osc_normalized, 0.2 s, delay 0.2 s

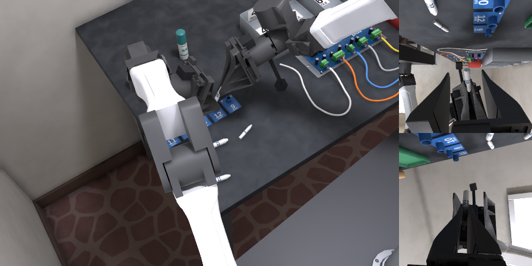R 469 -1 123, 25 92 -30, -91 33 25, 9. L 472 38 110, -17 -85 -51, 99 -13 -11, 50. Camera -61 392 963, 47 -28 -84, -61 -79 -8

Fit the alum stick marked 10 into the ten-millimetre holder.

[0.074, 0.076, 0.024, -0.129, -0.035, -0.012, 1.00, 0.038, 0.243, -0.043, 0.002, 0.031, 0.033, -1.00]
